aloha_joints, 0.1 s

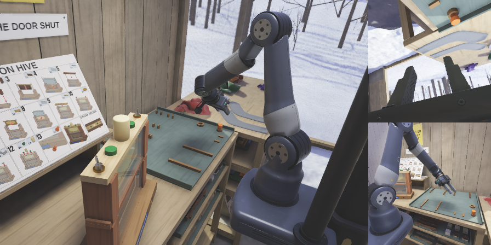R joints 21 29 102 -58 62 -59, 365 -296 195, -23 -72 -66, 96 -29 -1, 44. Torso joints 556. Base. Camera 80 783 639, 36 -83 -43, -89 -44 9
[0.366, 0.499, 1.789, -1.015, 1.089, -1.033, 0.40, 0.556, 0.000, 0.000, 0.000]

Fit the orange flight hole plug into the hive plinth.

[0.476, 0.593, 1.834, -1.356, 0.856, -0.928, 0.40, 0.556, 0.000, 0.000, 0.000]
